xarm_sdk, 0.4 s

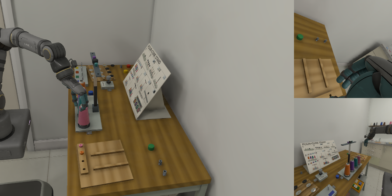R 419 -163 218, 2 -1 -100, 62 -78 2, 26, tips 13 20 105, 18 59 106, 3 59 105. Base. Camera 414 -1036 780, 25 82 -51, 97 -24 10
arm.set_servo_cartesian([418.9, -162.7, 218.1, 178.6, -0.6, 38.5])
arm.set_gripper_position(276)
arm.move_thumb(12.8, 20.1, 104.5)
arm.move_index(18.2, 58.9, 105.8)
arm.move_middle(3.2, 58.7, 105.3)
base.move(0.0, 0.0, 0.0)

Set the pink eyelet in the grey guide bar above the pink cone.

arm.set_servo_cartesian([418.2, -162.7, 119.3, 178.6, -0.3, 24.2])
arm.set_gripper_position(278)
arm.move_thumb(13.2, 20.4, 104.5)
arm.move_index(18.1, 58.1, 105.9)
base.move(-0.1, 0.2, 0.0)
